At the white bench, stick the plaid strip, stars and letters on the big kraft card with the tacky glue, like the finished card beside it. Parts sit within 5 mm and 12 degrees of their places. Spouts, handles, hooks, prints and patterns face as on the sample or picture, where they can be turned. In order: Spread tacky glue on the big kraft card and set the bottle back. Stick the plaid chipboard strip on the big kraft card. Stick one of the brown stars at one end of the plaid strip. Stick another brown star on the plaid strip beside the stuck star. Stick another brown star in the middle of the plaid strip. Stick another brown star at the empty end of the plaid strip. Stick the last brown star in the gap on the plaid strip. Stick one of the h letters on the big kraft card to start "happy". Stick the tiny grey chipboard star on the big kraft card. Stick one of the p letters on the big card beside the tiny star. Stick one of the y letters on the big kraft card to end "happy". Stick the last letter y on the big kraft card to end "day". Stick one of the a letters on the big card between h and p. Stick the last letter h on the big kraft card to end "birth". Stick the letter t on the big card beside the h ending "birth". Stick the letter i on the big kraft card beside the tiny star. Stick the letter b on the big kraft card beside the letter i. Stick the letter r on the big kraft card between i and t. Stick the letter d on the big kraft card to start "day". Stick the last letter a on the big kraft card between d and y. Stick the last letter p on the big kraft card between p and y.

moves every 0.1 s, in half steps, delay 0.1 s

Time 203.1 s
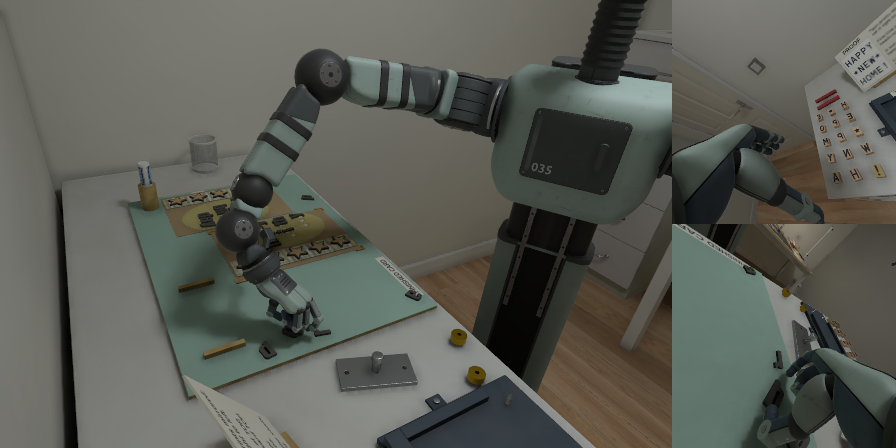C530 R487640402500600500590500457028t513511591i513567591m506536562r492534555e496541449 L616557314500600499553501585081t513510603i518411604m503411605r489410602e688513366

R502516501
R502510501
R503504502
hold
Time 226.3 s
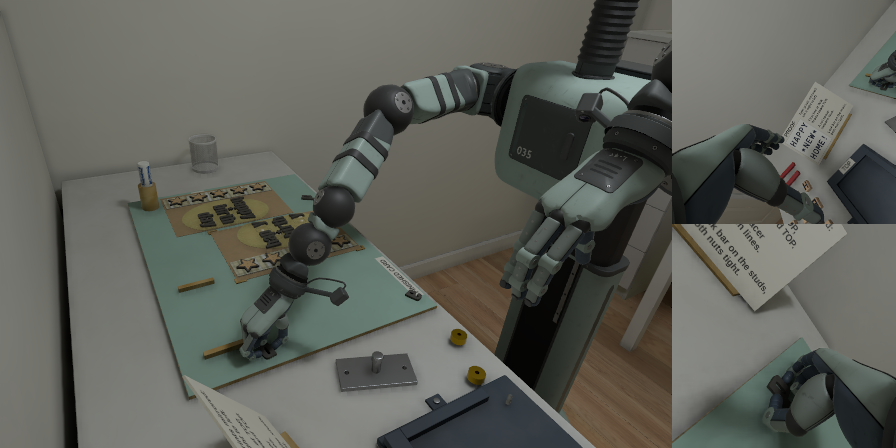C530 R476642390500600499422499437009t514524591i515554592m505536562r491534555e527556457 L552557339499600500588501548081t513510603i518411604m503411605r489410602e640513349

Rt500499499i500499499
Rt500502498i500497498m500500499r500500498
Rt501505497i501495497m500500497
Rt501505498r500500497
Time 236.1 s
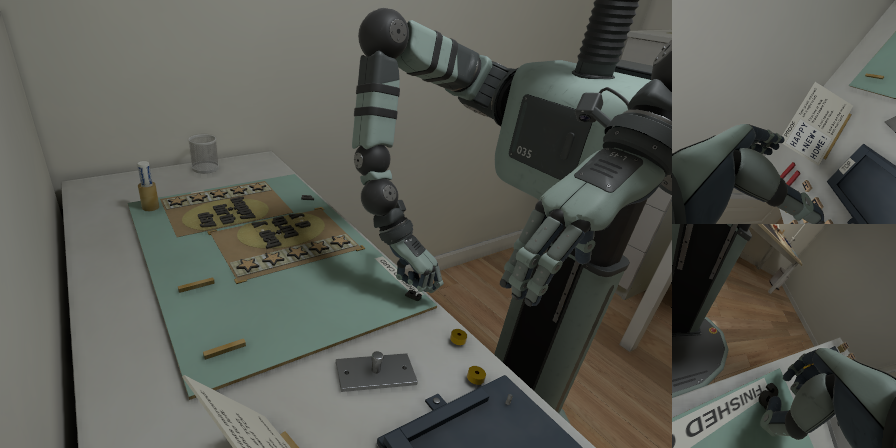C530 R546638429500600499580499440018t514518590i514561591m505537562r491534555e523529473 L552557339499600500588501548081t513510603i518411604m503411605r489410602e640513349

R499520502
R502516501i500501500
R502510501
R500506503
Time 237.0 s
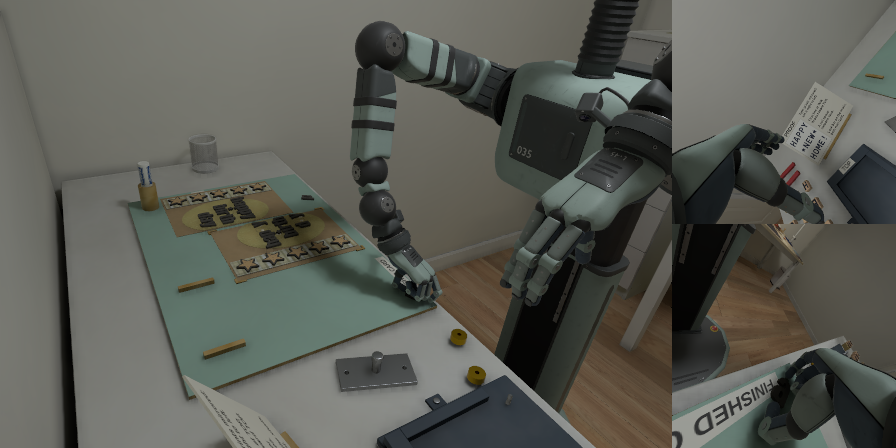C530 R545643429500600499580499440023t513515590i514563591m505537562r491534555e522532472 L552557339499600500588501548081t513510603i518411604m503411605r489410602e640513349

hold
Rt501503500i501495500
Rt501502500i501495500
Rt501502500
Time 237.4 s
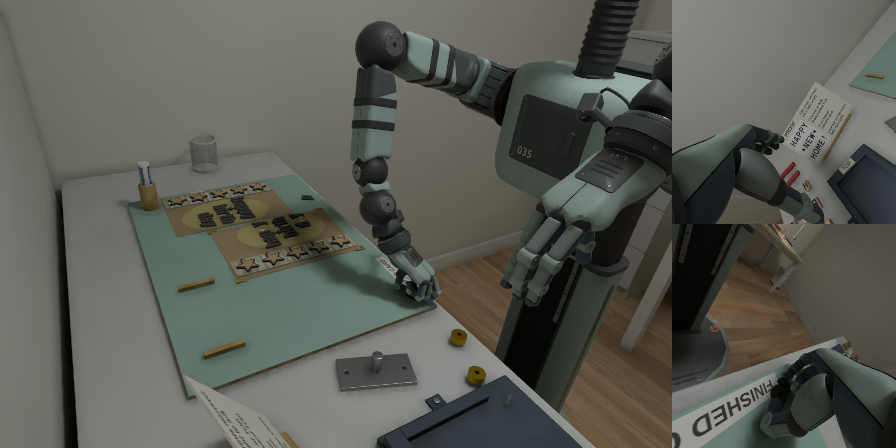C530 R546643429500600499580499440016t514519590i514559591m505537562r491534555e522532472 L552557339499600500588501548081t513510603i518411604m503411605r489410602e640513349

Rt500499500i500499500
Rt500502499i500498499m500500499r500500499
Rt500505498i501495498m500500497r500500497
hold
R500498503t500506499i501493499m500500497
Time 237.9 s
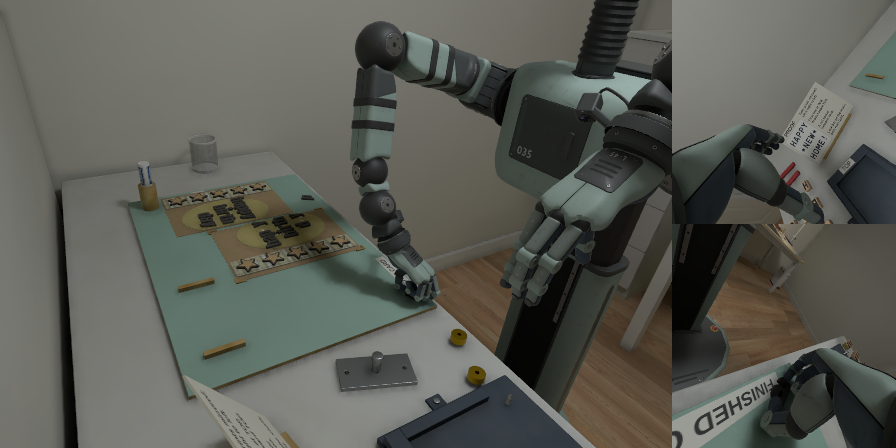C530 R545643429500600499580499440015t514520590i515558591m505537560r491534553e522532472 L552557339499600500588501548081t513510603i518411604m503411605r489410602e640513349

R502492504m500500497r500500498
R502484504r500500498
R500476503m500500497r500500498e502484511
R502474501e502484511
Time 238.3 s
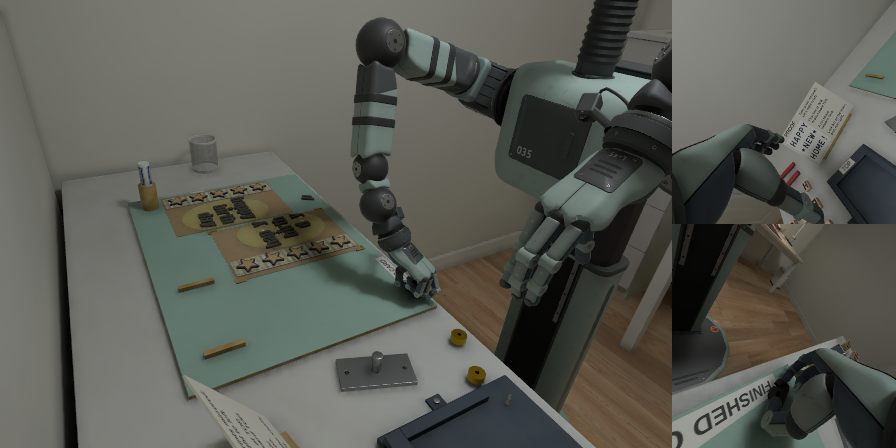C530 R545640430500600499580499440015t514520591i514557592m505537557r491534551e523530474 L552557339499600500588501548081t513510603i518411604m503411605r489410602e640513349

R502480501i501494497m500500498r500501498
R500488503m500500498
R500494503
Rm500501498r500501498
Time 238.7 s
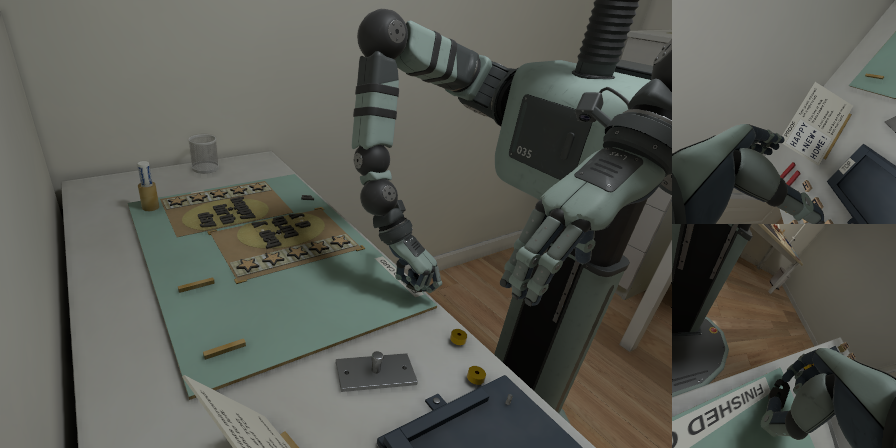C530 R545637430500600499580499440015t514520591i515557592m505537554r491535549e523527475 L552557339499600500588501548081t513510603i518411604m503411605r489410602e640513349

hold
hold
R489500514500510500500
R475500529500522500500
R464498543500536500500
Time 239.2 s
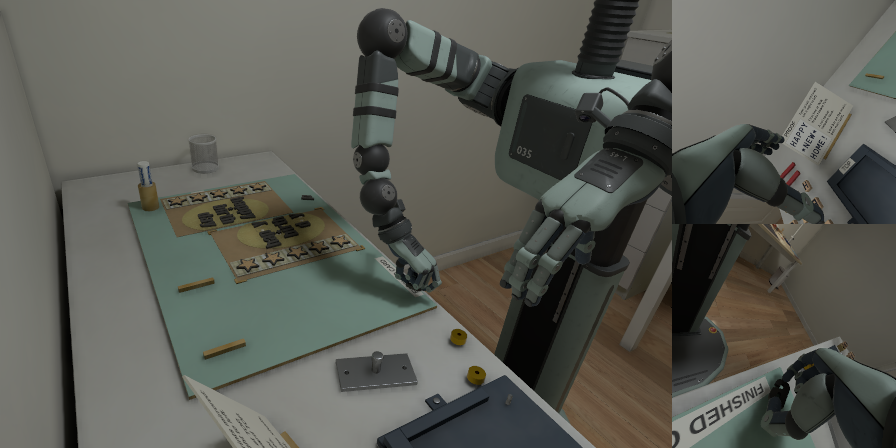C530 R544637431500600499576499435015t514520591i515557592m505538553r491536547e522527478 L552557339499600500588501548081t513510603i518411604m503411605r489410602e640513349

R455498556500546500500
R444498568500554500500
R436498574500560500500
R433498578502564501500
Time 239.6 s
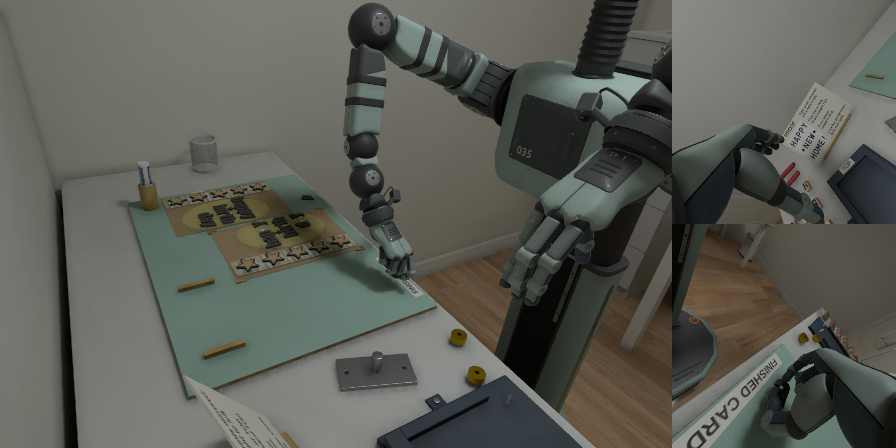C530 R532637444500600499548499412015t514520591i515557592m505538553r491536547e518526496 L552557339499600500588501548081t513510603i518411604m503411605r489410602e640513349

R433498578502564501500
R433498578500564500500
R433498578500566500500
R435498576502566501500e517504581
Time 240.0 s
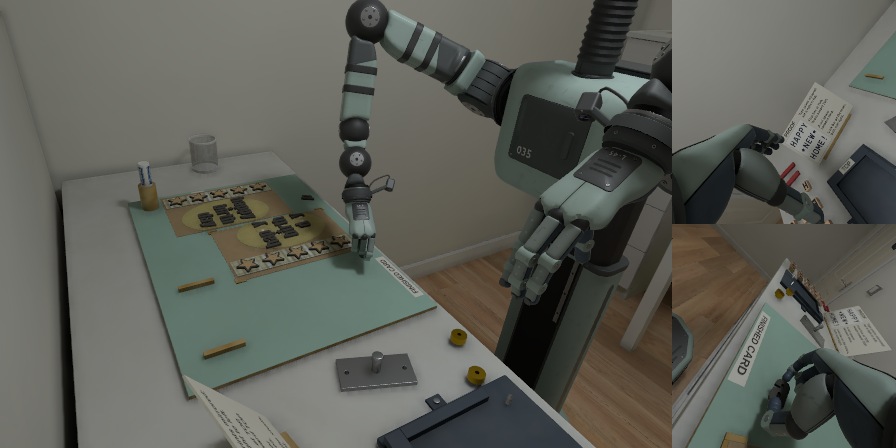C530 R517636461501600499501499400015t514520591i515557592m505538553r491536547e519525516 L552557339499600500588501548081t513510603i518411604m503411605r489410602e640513349

R433498578502566501500e520504573
R432498579500564500500e519502557
R432498576499564502500e517500543
R433498575500564503500e516500535
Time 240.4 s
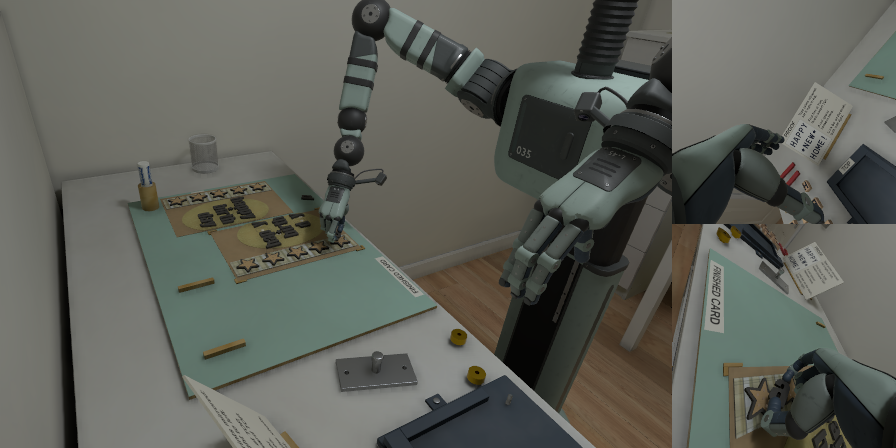C530 R502636478501600499452499412015t514520591i515557592m505538553r491536547e524526530 L552557339499600500588501548081t513510603i518411604m503411605r489410602e640513349

R436498574502564501500e514500528
R440496570502558501500
R447498560500550500500
R462504544500538500500
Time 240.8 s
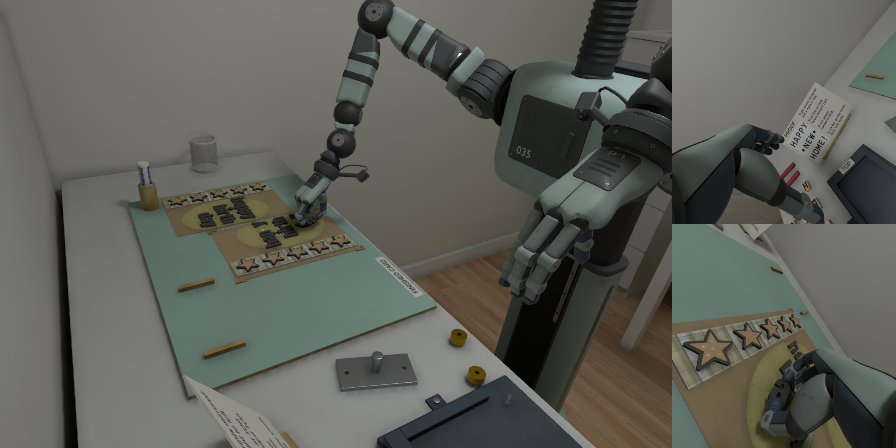C530 R490636492500600499421499439015t514520591i515557592m505538553r491536547e526525535 L552557339499600500588501548081t513510603i518411604m503411605r489410602e640513349

R477510527502524501500
R489516514502512501500
R498518506
R502516501500502500500
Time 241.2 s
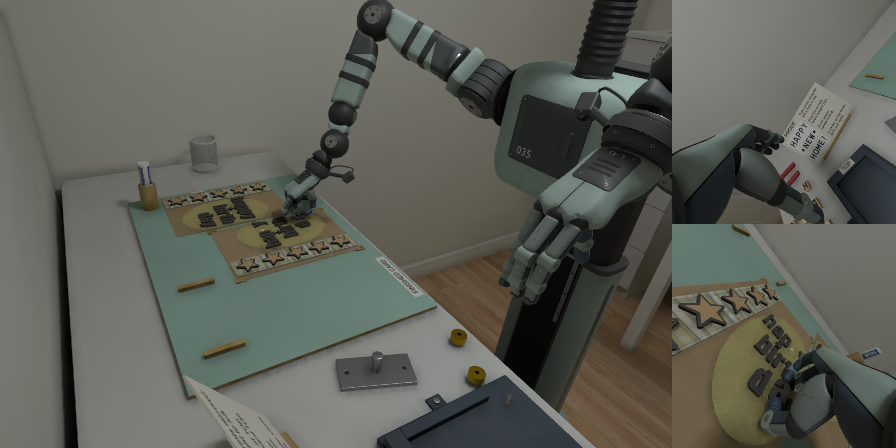C530 R483639499500600499410500456015t514520591i515557592m505538553r491536547e525528535 L552557339500600500588501548081t513510603i518411604m503411605r489410602e640513349

R503512500
R503506500
hold
hold
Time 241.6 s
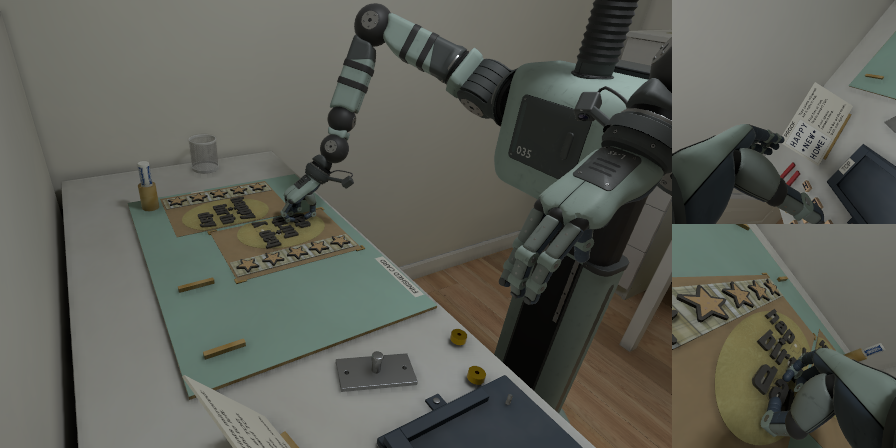C530 R483641499500600499410499457015t514520591i515557591m505538553r491536547e524530535 L552557339499600500588501548081t513510603i518411604m503411605r489410602e640513349

Rt500505498i500496499
Rt500502500i500498500
Rt500499500i500501500
hold
Rt500498500
Rt500498500i500502500
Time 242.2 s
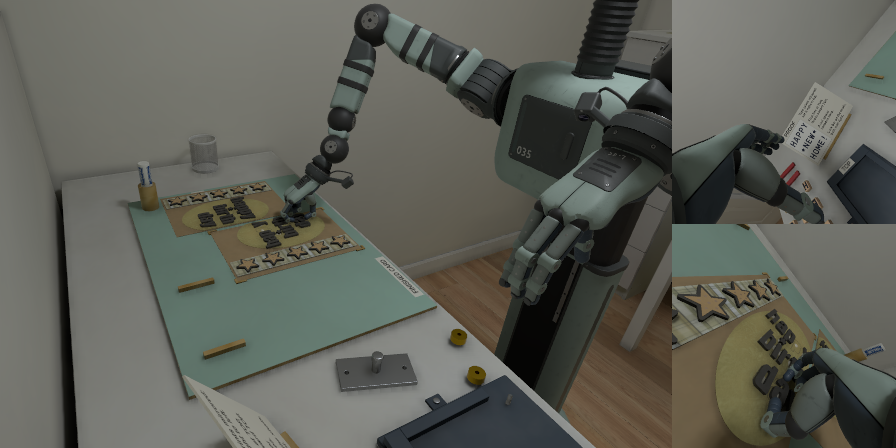C530 R483641499500600499410500457016t514519591i514558591m505538553r491536547e524530535 L552557339500600500588501548081t513510603i518411604m503411605r489410602e640513349

Rt500496500i500504500
hold
Rm500499503r500499502
Ri499502500
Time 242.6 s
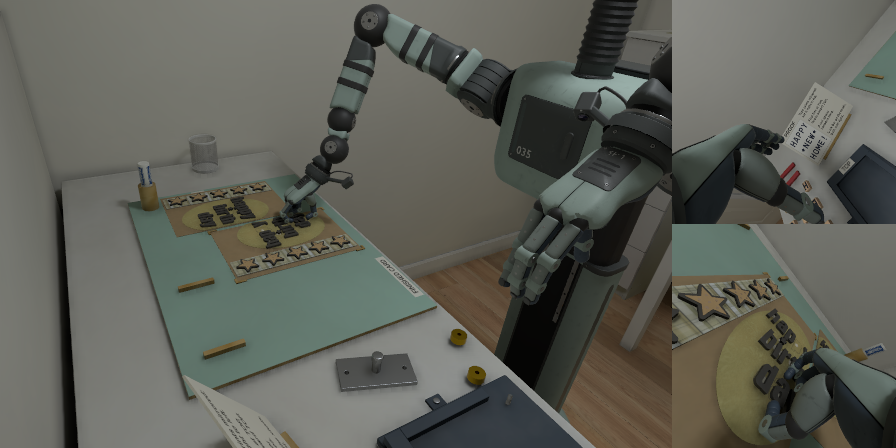C530 R483641499500600499410500457022t514515591i514562591m505537553r491535548e524530535 L552557339499600500588501548081t513510603i518411604m503411605r489410602e640513349

hold
R502488501r500500501
R502478504
R504476518500508500500m500500502r500500503
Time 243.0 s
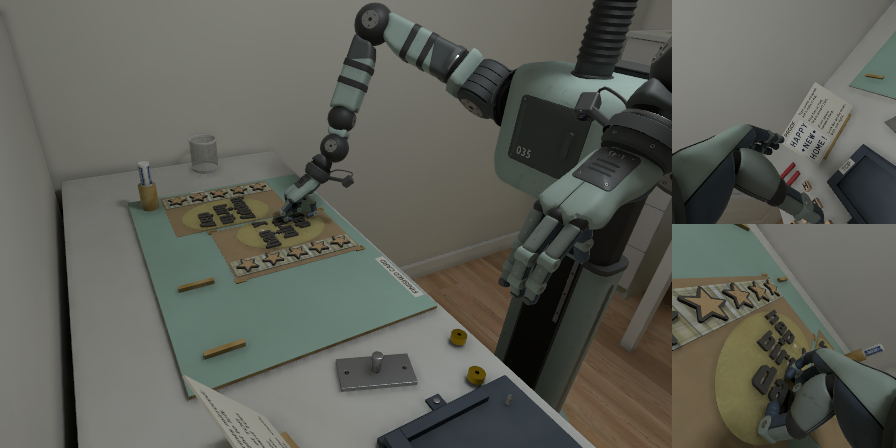C530 R483639499500600499410500457022t514515591i514563591m505537556r491535550e525528535 L552557339500600500588501548081t513510603i518411604m503411605r489410602e640513349

R506482535500516500500t500501500m500500504r500499504
R509490554500524500500m500500505r500499504
R510496570500532500500m500500504r500499503
R511500578500534500500m500500503r500500502
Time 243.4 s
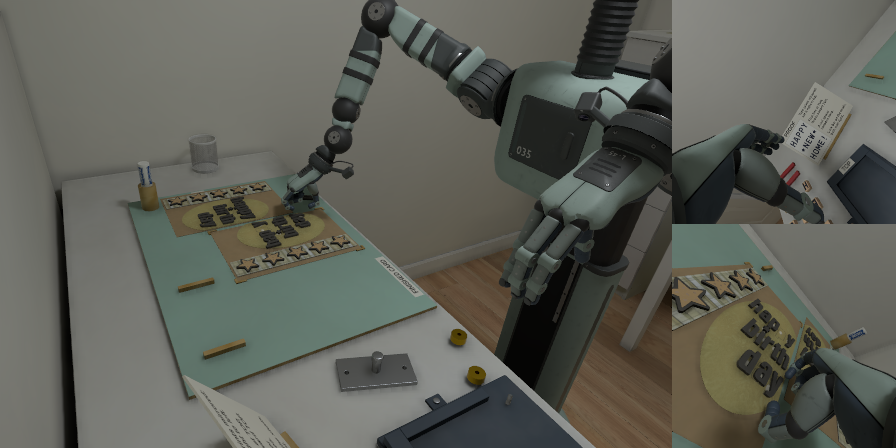C530 R484637510500600499404500473022t514516591i514563591m505537561r491534554e529525540 L552557339499600500588501548081t513510603i518411604m503411605r489410602e640513349

R512500580500534500500e521498529
R511498568500532500500
R510498560500528500500
R508498546502520501500
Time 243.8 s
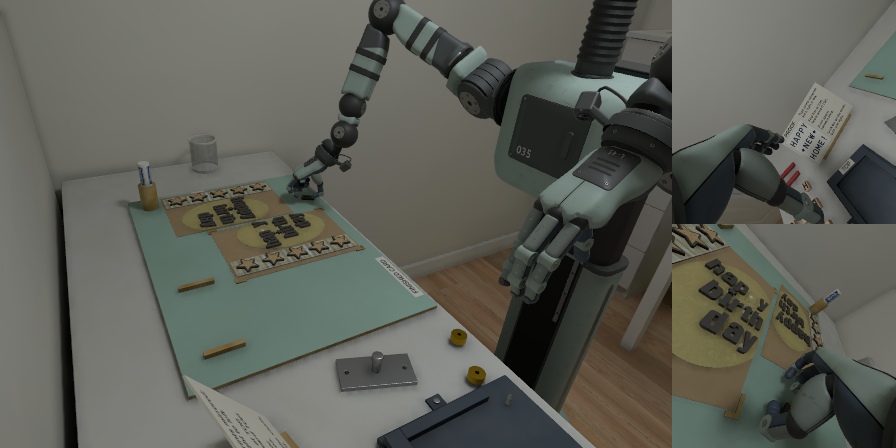C530 R486637525500600499400500497021t514516591i514563591m505537562r491534555e533524544 L552557339499600500588501548081t513510603i518411604m503411605r489410602e640513349

R505498534502514501500
R504498521500510500500
R503498515500508500500
hold
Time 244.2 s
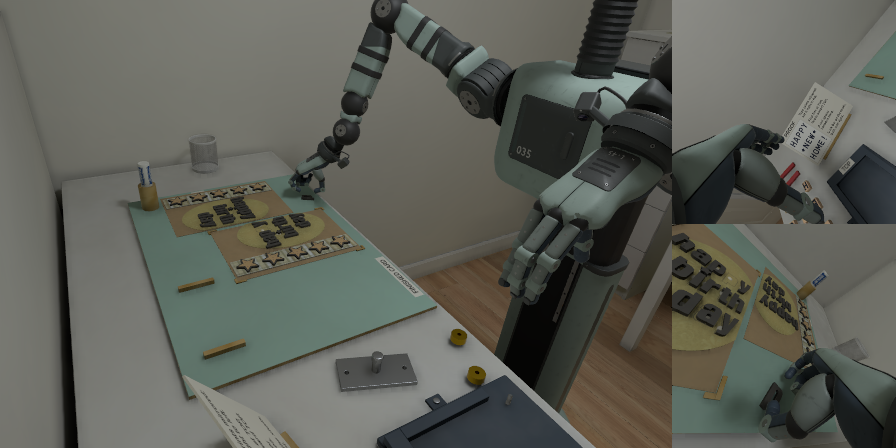C530 R487637531500600499400500506021t514516591i514563591m505537562r491534555e534523545 L552557339500600500588501548081t513510603i518411604m503411605r489410602e640513349

hold
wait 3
R504498498
hold
hold
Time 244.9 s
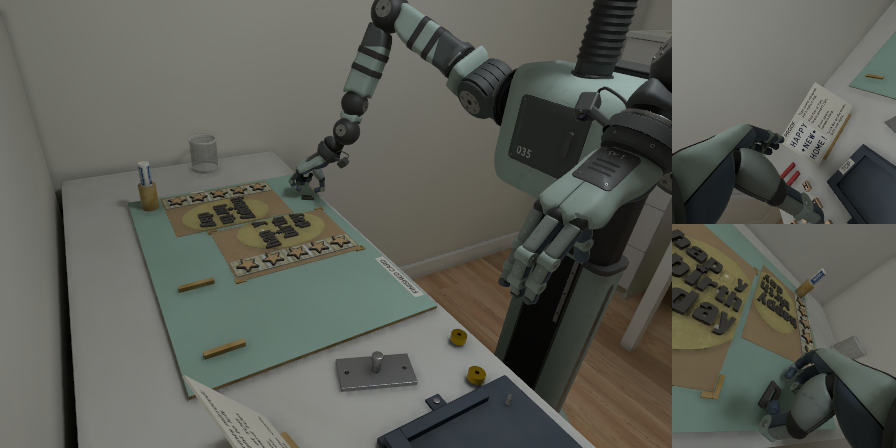C530 R487637531500600499400500506021t514516591i514563591m505537562r491534555e534523545 L552557339500600500588501548081t513510603i518411604m503411605r489410602e640513349

hold
R503510500t499496500i499504500
R503520500
R503522502t499496500
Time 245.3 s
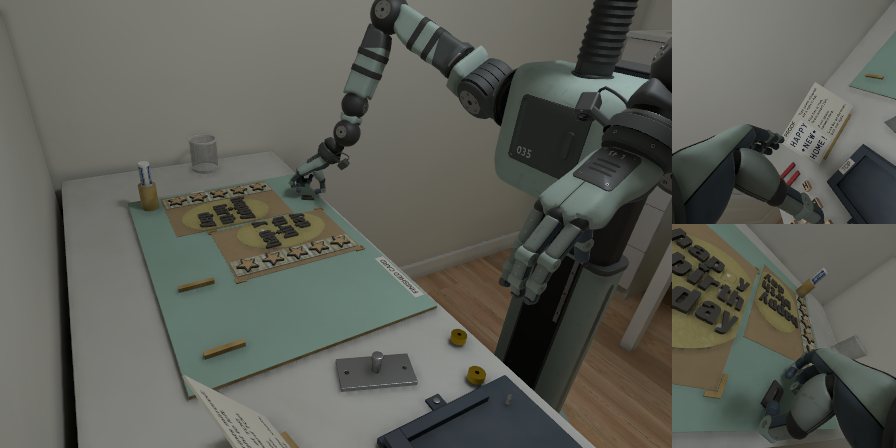C530 R487639531500600499400500506024t513514591i513565591m505537562r491534555e534524545 L552557339499600500588501548081t513510603i518411604m503411605r489410602e640513349

R503520502
R503516500
R501510498
R503504500
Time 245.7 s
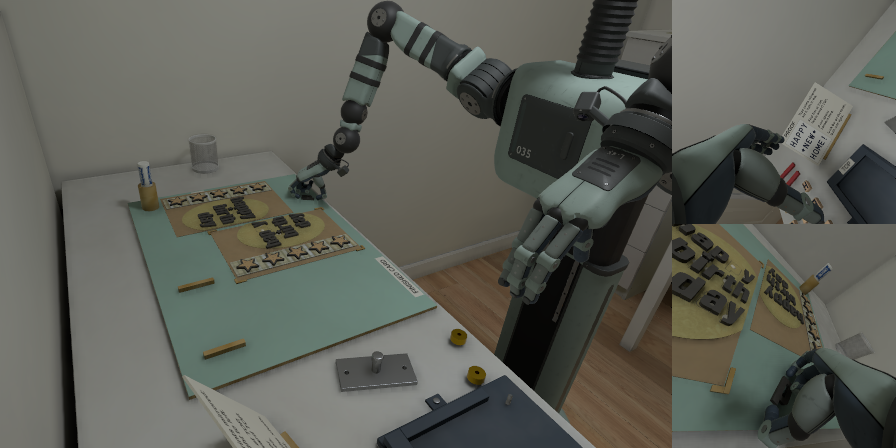C530 R487643531500600499400500506028t513511591i513567591m505537562r491534555e532529547 L552557339499600500588501548081t513510603i518411604m503411605r489410602e640513349

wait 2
Rt501500500
Rt501502500i500499501
Rt501505500i500495501
hold
